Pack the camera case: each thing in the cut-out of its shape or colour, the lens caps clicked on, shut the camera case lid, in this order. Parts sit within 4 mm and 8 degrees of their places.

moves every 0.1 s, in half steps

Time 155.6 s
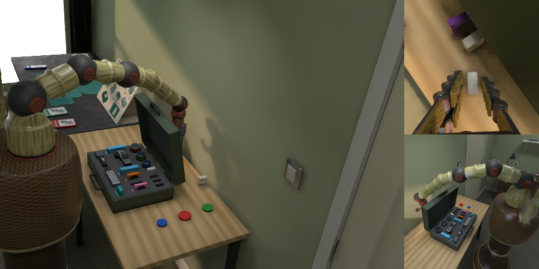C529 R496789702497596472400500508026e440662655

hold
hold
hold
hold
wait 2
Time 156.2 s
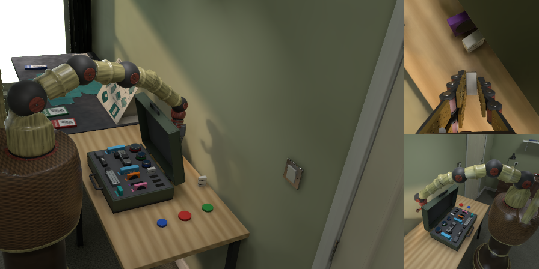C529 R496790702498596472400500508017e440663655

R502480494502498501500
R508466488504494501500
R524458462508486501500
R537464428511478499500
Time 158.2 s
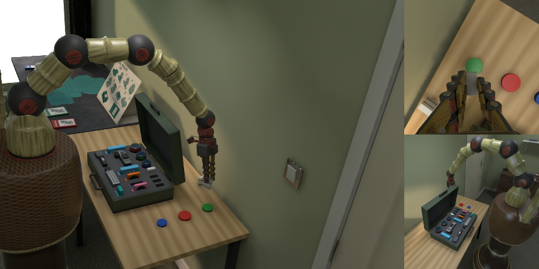C529 R537764626515599492453500411017e457619607

R467480423498460499500
R445484439498460499500
R421492458500460500500
R407498476500460500500
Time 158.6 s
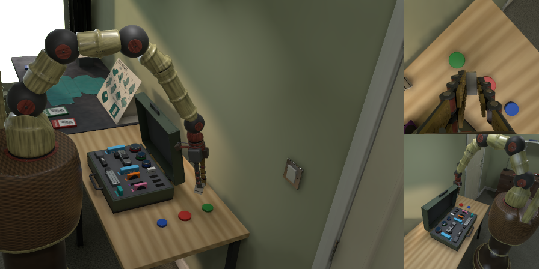C529 R525762614518598497480500402017e453610599

R398502488498462499500
R396504496498460499500
R394506501500460500500
R391508505500460500500
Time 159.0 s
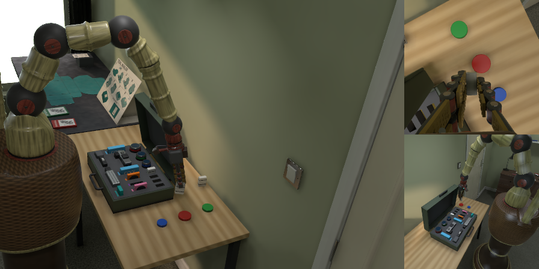C529 R504763614519598501508500400017e445602597

R393508510501462498500
R400508521501466498500
R422510543501470496500
R446512566501472496500
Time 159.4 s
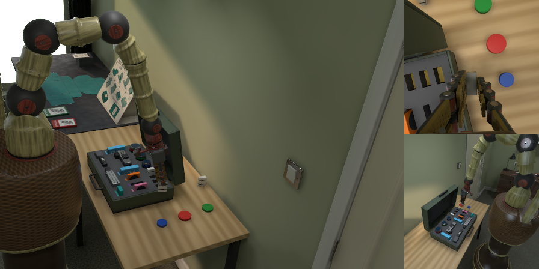C529 R487765618520598506529500404017e437600600

R470510587502474494500
R485510594504476493500
R492516571504482495500
R495520540503488497500
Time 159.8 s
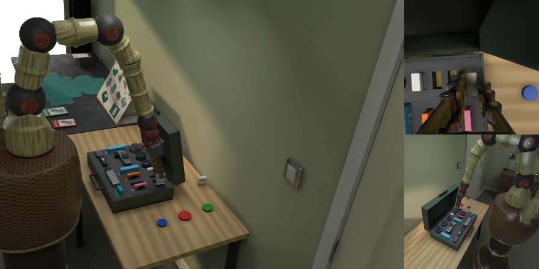C529 R484769636523597511545499411017e431605607

R495514513503494497500
hold
hold
hold
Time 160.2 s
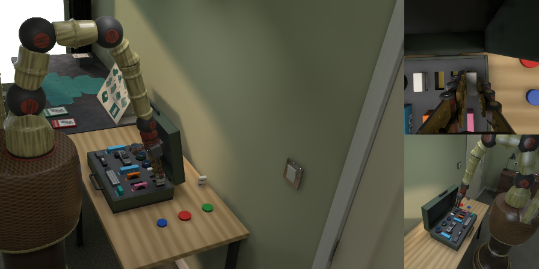C529 R483770637524596513547500412017e430607608

hold
hold
hold
R500498500
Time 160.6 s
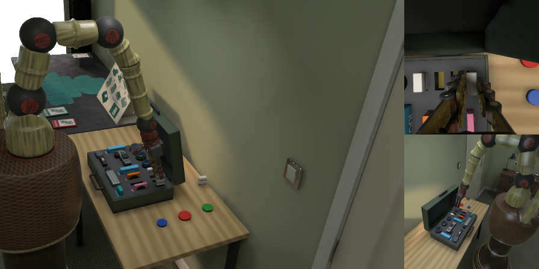C529 R483770637524596512547500412017e430607608

hold
hold
R499496497
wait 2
R499500497
R499504497502500501500
